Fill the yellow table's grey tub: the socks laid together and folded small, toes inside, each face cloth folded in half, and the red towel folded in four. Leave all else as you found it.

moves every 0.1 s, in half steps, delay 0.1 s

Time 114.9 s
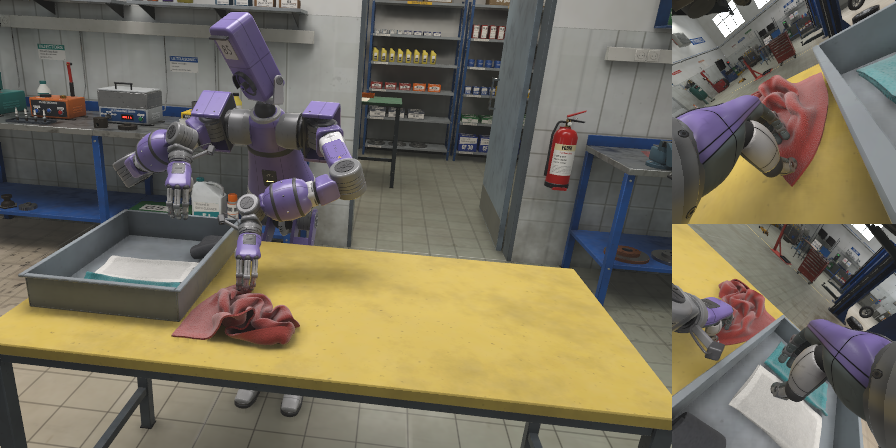C520 R400621591501600495512495401033t515522624i521571625m504571625r488571621e342609656 L442661566492596473486526596024t516472623i521434625m505432625r487434622e515597610

L497500510482532509500t500499500i500502500r500503500
L497498512483530508500t499503501r500504500
L499500518486526505500t499504502i500499501
L499498528491516504500t499504502
L499500538497506502500r500502500
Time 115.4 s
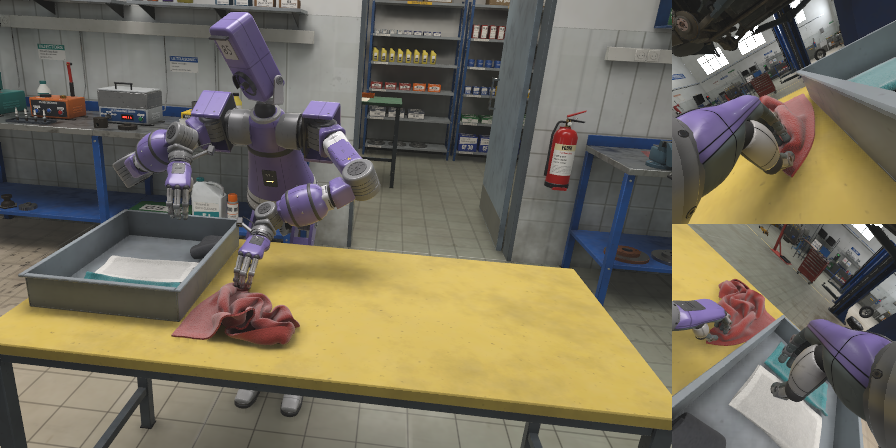C520 R400620590501600495512495401033t515522624i521571625m504571625r488571621e342609656 L441660569478590462508540591018t515469623i521436625m505435624r487439622e524598613

L497502542e501504502
L498502544m499501500r500502500
L498502544
L500500543502500499500
L502488529509494496500m500501501
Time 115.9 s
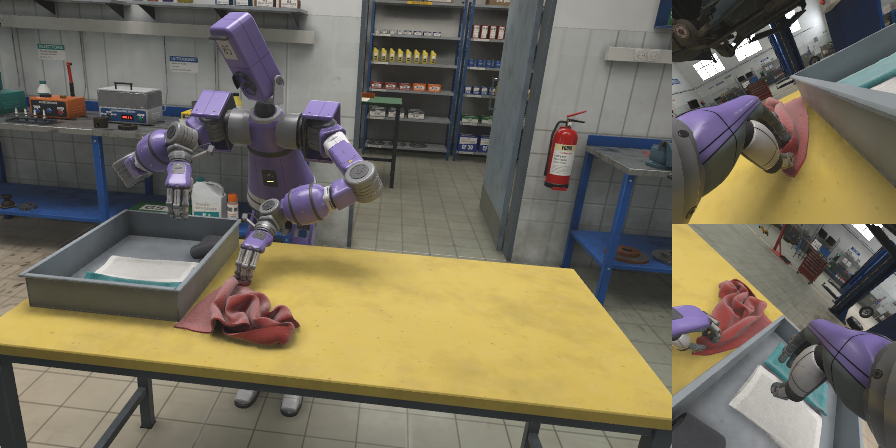C520 R400621590501600495512495401033t515522624i521571625m504571625r488571621e342609656 L441660581477590462509541591018t515469624i521436625m504436624r487441622e524600614

L504476515516486491500e485480486
L506468505519480488500e478474481
L508468501522476489500t500503500i500497500m500497500r500492500e477476482
L512472499522472489500t500507500i500493501m500493500r500489500e476480485
L512472499520472490500t500506500m500493500r500489500e475482486
